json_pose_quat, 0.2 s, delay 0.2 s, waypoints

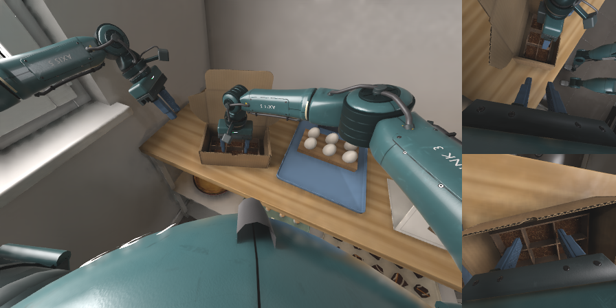R 523 37 886, 0 0 -100, -3 100 0, 73. L 524 231 1038, 2 -47 -88, -100 -4 0, 30. Base. Head 6 50. Camera 106 8 1355, 64 7 -77, 10 -99 0
{"right": {"position": [0.523, 0.037, 0.886], "rotation": [0.002, -0.015, 1.000, 0.002], "gripper": 0.073}, "left": {"position": [0.524, 0.231, 1.038], "rotation": [0.166, 0.699, -0.674, 0.174], "gripper": 0.030}, "base": [0.000, 0.000, 0.000], "head": [0.103, 0.874]}

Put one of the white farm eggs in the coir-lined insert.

{"right": {"position": [0.531, -0.020, 0.950], "rotation": [0.053, 0.025, 0.998, -0.005], "gripper": 0.066}, "left": {"position": [0.523, 0.231, 1.038]}, "head": [0.114, 0.871]}
